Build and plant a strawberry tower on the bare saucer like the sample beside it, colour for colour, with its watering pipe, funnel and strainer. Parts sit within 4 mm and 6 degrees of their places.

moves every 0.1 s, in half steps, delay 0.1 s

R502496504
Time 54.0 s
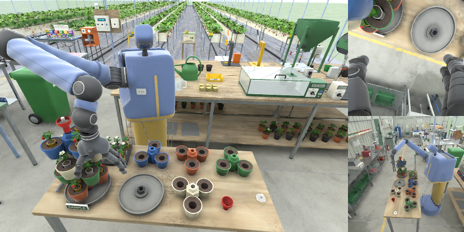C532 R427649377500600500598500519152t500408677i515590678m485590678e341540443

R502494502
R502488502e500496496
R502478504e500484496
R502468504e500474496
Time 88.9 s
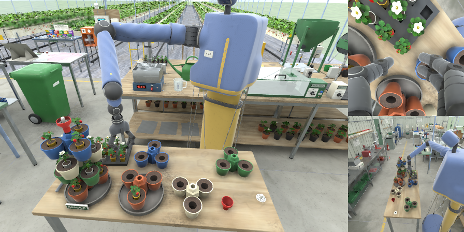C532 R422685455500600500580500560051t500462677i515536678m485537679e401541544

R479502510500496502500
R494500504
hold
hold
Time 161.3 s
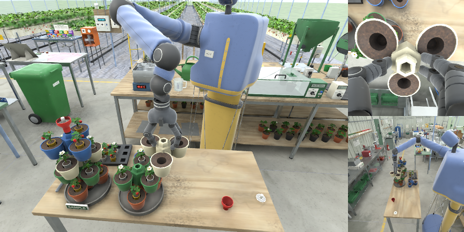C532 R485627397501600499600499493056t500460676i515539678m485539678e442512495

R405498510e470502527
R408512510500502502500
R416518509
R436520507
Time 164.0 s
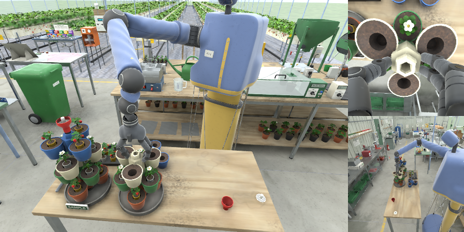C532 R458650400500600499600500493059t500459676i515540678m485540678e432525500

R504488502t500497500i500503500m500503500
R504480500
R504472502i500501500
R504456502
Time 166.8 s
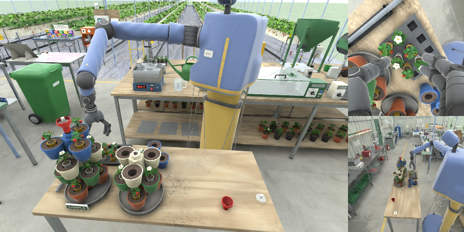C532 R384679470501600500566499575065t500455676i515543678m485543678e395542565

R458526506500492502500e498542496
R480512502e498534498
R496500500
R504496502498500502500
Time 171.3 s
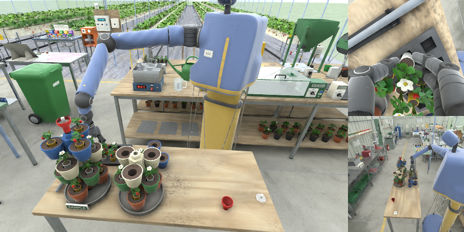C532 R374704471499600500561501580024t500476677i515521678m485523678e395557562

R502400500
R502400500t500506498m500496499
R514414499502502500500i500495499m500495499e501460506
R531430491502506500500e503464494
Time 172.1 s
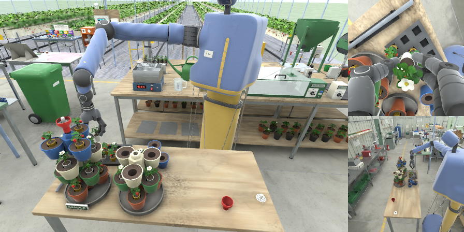C532 R386671467499600500566501575023t500476677i515521678m485523678e395540566

R585440459500516500500t500506498i500495498m500495498
R582442455502518500500e512476457
R582442451502518498500e516474448
R580442447500520498500e519476442
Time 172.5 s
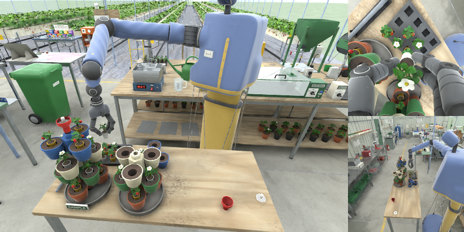C532 R404658458499600500576501566023t500476676i515521678m485523678e398535558

R578446445500520500500e527458436
R577444441500520500500e530452433
R575444437500520500500e530466433
R573446436500520500500e532480429
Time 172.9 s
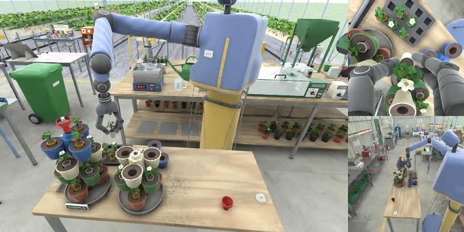C532 R420647445499600500585501553023t500476676i515521678m485523678e404525545

R569450432500522498500e542462424
R566450428500522498500e548454424
R564448424500520500500
R562452423500520500500e552472423
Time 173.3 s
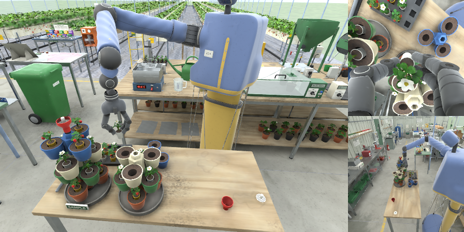C532 R433638432499600500591501541023t500476676i515521678m485523678e411518533

R557456419500520500500t500505498i500496499m500496499e562462421
R555460415500518500500t500504499i500497499m500497499e563474418
R553464411498518500500e559496419
R548470408498518500500t500505499e561506419
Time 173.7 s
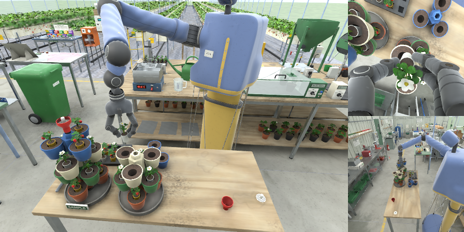C532 R446628412500600501597500526024t500476676i515521678m485523678e426511512

R544480404498518500500e575498413
R540492402498516502500e587498408
R534510409498514502500i500496499m500496499e579518415
R526534428498512502500t500506498
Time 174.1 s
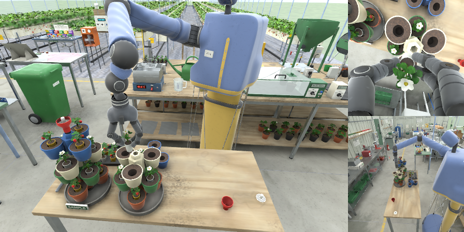C532 R453625393500600501599500514024t500476677i515521678m485523678e439510498

R514548453498510500500i500495499m500495499
R504550478498506500500
R499536494498504500500t500506498
R502514502t500505498i500496499m500496499
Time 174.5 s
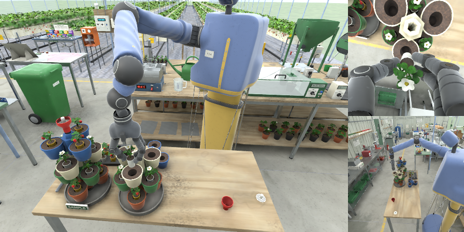C532 R457634381500600501600500507023t500476677i515521678m485523678e447518488

Rt500504499
hold
hold
hold
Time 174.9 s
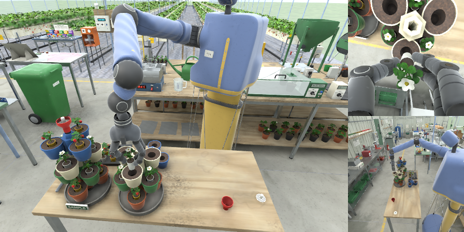C532 R457636381500600500600500506024t500476677i515521678m485523678e447519487

hold
R500500502
hold
hold
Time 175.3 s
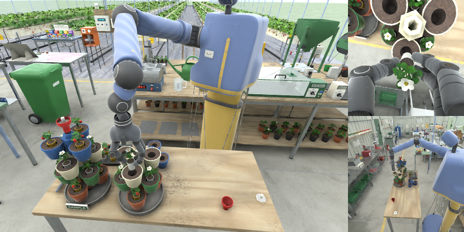C532 R457636381500600500600500506024t500476677i515521678m485523678e447519487

hold
R504522504
R504544506
R504550506
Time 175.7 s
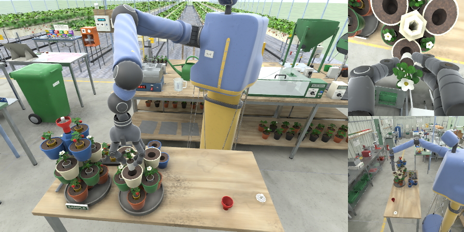C532 R457640382500600500600500506024t500476677i515521678m485523678e446523487

R502540502
R504532502
R504522502e509518487
R504510502
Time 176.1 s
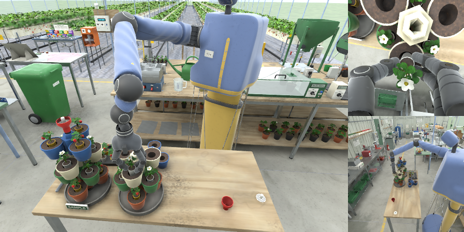C532 R457648382500600500600500506024t500476677i515521678m485523678e446527486

hold
hold
hold
hold
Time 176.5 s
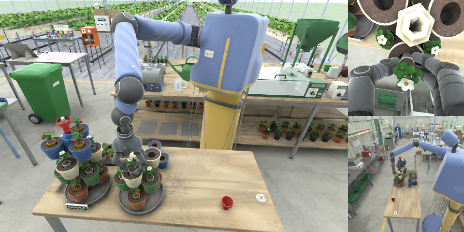C532 R457650382500600500600500506024t500476677i515521678m485523678e446527486

hold
hold
R506496501
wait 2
R502496500
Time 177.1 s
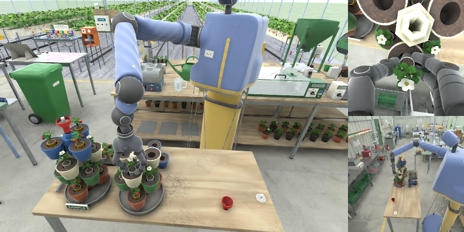C532 R457650382500600500600500506024t500476677i515521678m485523678e446527486

hold
Rt500503499i500498499m500498499
R504496502t500500499i500499500m500499500
R504494502t500498500i500502500m500502500
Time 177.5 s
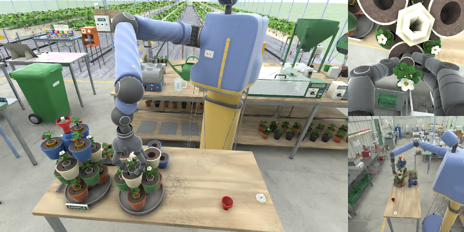C532 R457650382500600500600500506024t500475677i515521678m485523678e446527486

Rt500497500i500503500m500503500
R504492502t500496500i500505500m500504500
R504492502t500493500i500510500m500508500
R502490502t500489500i500513500m500511500
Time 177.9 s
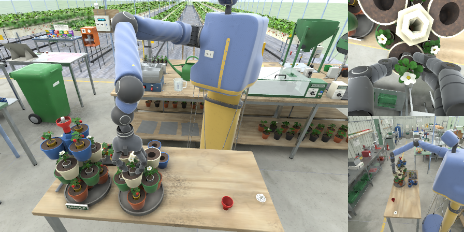C532 R457649382500600500600500506031t500472677i515525679m485527678e446526486

R502486502
R504478500t500495500
R504468502
R504454502
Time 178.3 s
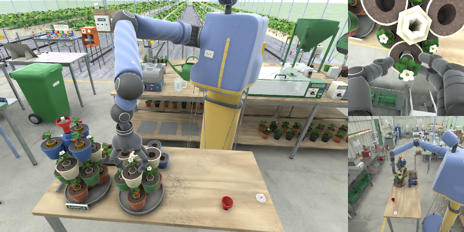C532 R457646382500600500600500506051t500462677i515536679m485536678e446525486

R502440502
R504430502
R504424502
R503438514502502502500
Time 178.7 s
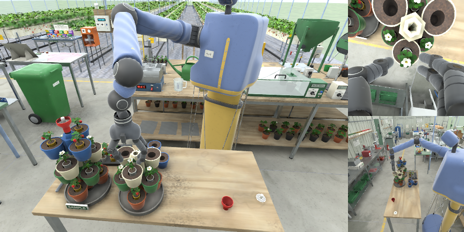C532 R457633382500600500600500506052t500462677i515537679m485537678e446518488

R501458534502506502500e488474521
R495482563500510500500e459482542
R485498588500514500500
R476512600500520498500
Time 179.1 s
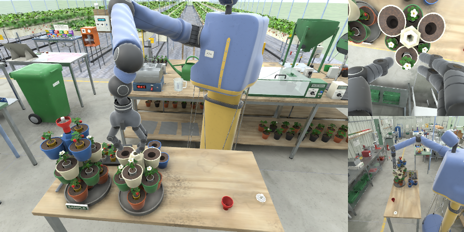C532 R455626394498600500600502499052t500462677i515537679m485537678e437510499

R468520601502522498500
R464528597502524500500
R462534592502524500500e440522569
R457538588502526500500e442526571
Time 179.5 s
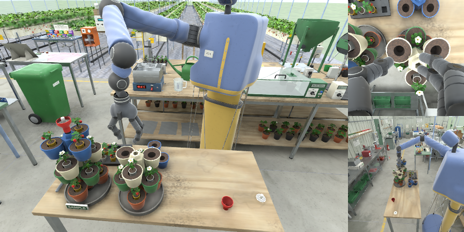C532 R448631413499600500599501484052t500462677i515537679m485537678e425513512

R451542584502528500500e446530569
R444546579500528500500e448536569
R442548573500528500500e453540564
R440552569500528500500e457542562
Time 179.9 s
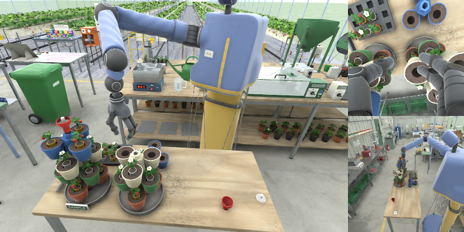C532 R434642432499600500592501461052t500462677i515537679m485537678e411520532

R437556564500528500500e463544555
R435556558500528500500e466544553
R432558554502528500500e470546549
R430560548500526500500e475544542
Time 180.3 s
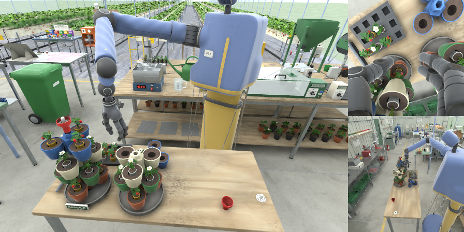C532 R421654444499600500584500445052t500462677i515537679m485537678e405526542

R429562542500526502500
R427564540500526502500
R427564534500524500500
R428566530498520500500
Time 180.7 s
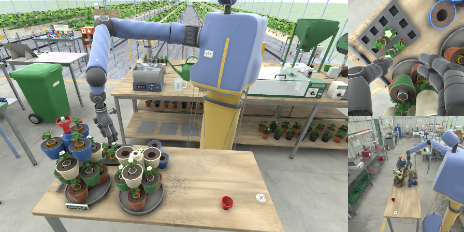C532 R403670453500600501570501428052t500462677i515537679m485537678e399538552

R434566524498518502500e493546509
R445558517500514502500e496536502
R465546509500510502500e499530494
R482528506498506502500
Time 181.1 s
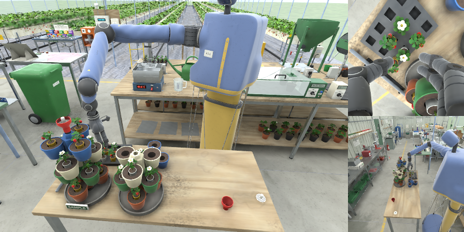C532 R391683457500600501562501421052t500462677i515537679m485537678e398546553

R494508502
hold
R504496500
hold
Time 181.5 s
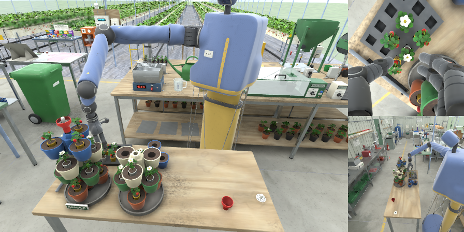C532 R389685458499600500561500421052t500462677i515537679m485537678e398547554

hold
R504522502
R504548502
R504568502
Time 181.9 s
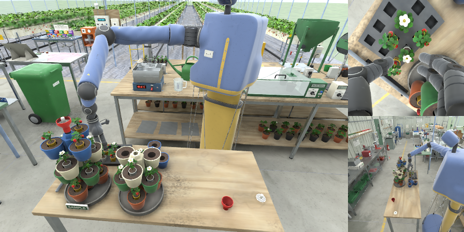C532 R390690457500600500561500421052t500462677i515537679m485537678e398550552

R502574500500500500500
R504566502e508542473
R504550502
R504532502
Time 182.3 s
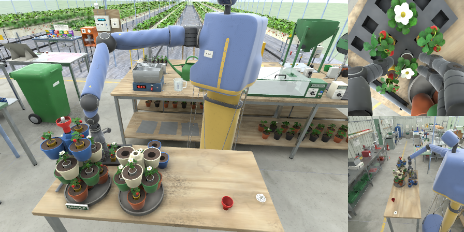C532 R390705457500600501561500421052t500462677i515537679m485537678e399558548

R502522502
R502510502
R502502502
hold
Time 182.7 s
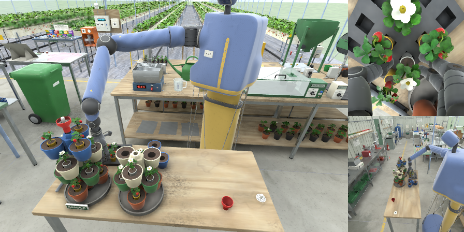C532 R390708458500600500561500421052t500462677i515537679m485537678e400561548

hold
Rt500505500i500494500m500494500
hold
Rt500505500i500494500
Rt500505500i500494500m500494500
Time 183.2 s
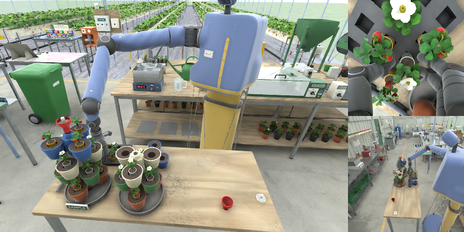C532 R390708457500600500561500421043t500466677i515532679m485532678e400561548

Rt500505500i500494500m500494500
Rt500505500i500494500m500494500
Rt500505500i500494500m500494500
Rt500505500i500494500m500494500
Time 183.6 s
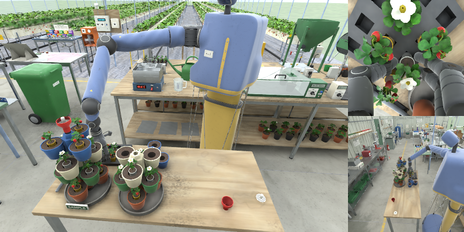C532 R390708457500600500561500421030t500473677i515525679m485525678e399561548

Rt500505500i500494500m500494500
Rt500501500i500494500m500498500
Rt500502499i500498499m500498499
Rt500505498i500496498m500496498
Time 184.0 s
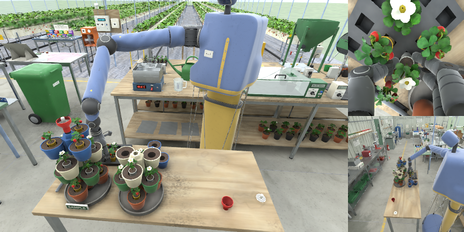C532 R390708457500600500561500421025t500474677i515521679m485522679e399560548

Rt500507498
Rt500505499i500497499
R504484502
R504464500
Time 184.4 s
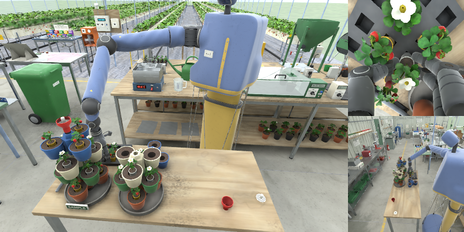C532 R390708458500600500561500421024t500475677i515521678m485522678e399560548

R504438500
R504416502
R502398500e495444514
R502394500t500506498m500496499
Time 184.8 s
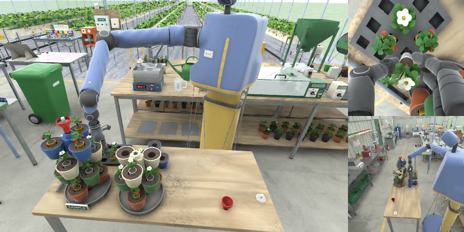C532 R390691457499600499561500421024t500475677i515521678m485522678e398551553

R510394495i500496499
R527398488502502500500m500495499
R542406478502504500500e507456489
R555412467502504500500e512458475
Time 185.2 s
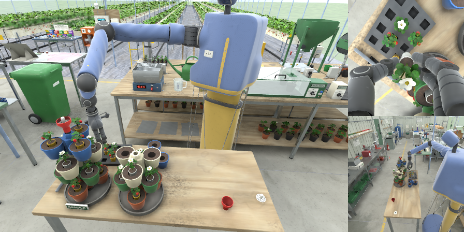C532 R394670455499600499560500420023t500475677i515521678m485522678e398539555

R565418462502504500500e513466469
R573426462502506500500e515468467
R577430459500506500500e517472462
R579436459500506498500e520472456
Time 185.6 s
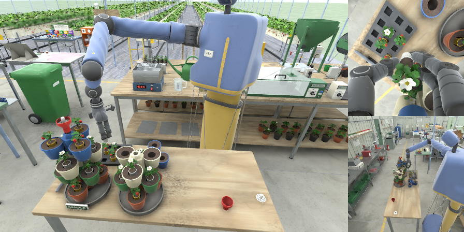C532 R407656448499600500557500418023t500475677i515521678m485522678e400533551

R580438455500506498500
R582444455502506500500
R584448455502506500500e533464441
R588452452500506500500e541450436
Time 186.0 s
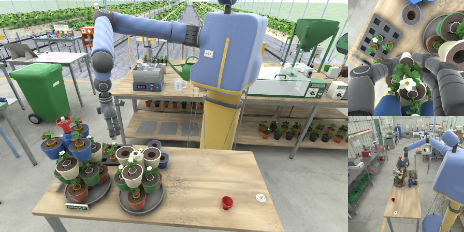C532 R423644438499600500553500415023t500475677i515521678m485522678e405526542

R588456450500506500500e537462443
R590460450500506498500e535482441
R590468452500506498500e535492441
R592472450500506500500e547474436
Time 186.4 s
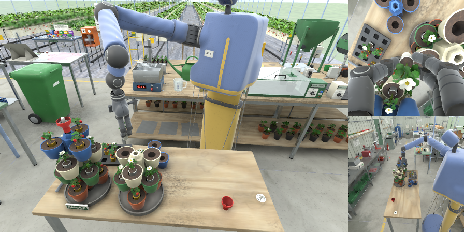C532 R444635426500600500549500413023t500475677i515521678m485522678e415517526

R592478450500506500500e556464431
R594480448500504500500e555476433
R594490450500504500500e547500436
R588502452498504500500e543514438
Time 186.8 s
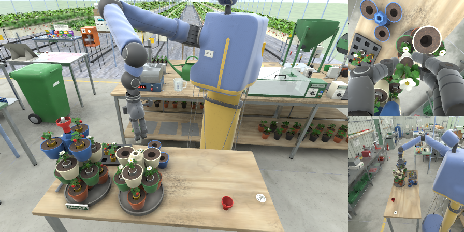C532 R464631415499600500545501411023t500475677i515521678m485522678e427511511

R573512462e536520447
R550520476500502498500e525522462
R527518486
R512508495
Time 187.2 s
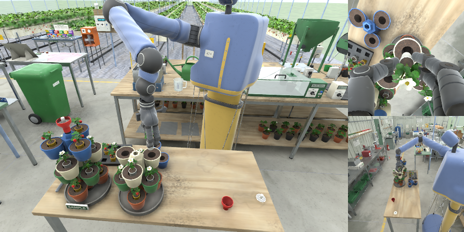C532 R475635408500600500544500410023t500475677i515521678m485522678e433514503

hold
hold
hold
hold
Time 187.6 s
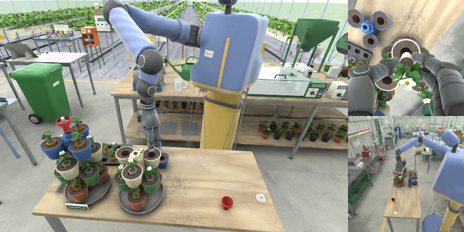C532 R475636408500600500544500410023t500475677i515521678m485522678e433514503

hold
hold
hold
R504522504
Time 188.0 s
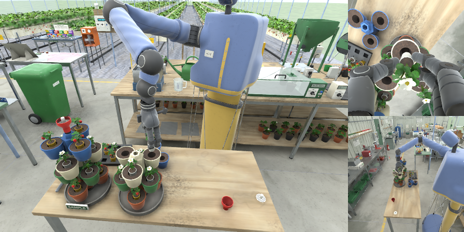C532 R475636408500600500544500410023t500475677i515521678m485522678e433514503

R504546504498502502500
R502554502
R502544500
R504536502
